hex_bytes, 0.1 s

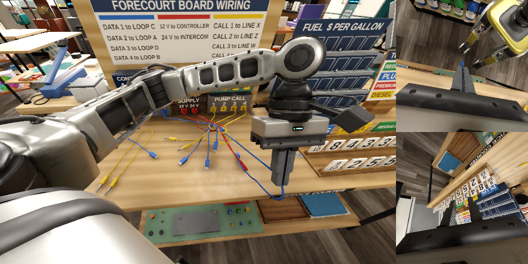R 493 230 89, 34 77 54, -85 0 52, 27. L 161 259 145, 3 89 -45, -99 -1 -10, 2. Base. Head 32 43. Camera 471, 0 68 73, 100 0 0

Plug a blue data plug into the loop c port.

800800800800800800C007A680B7F5800800800FF0800800800800800
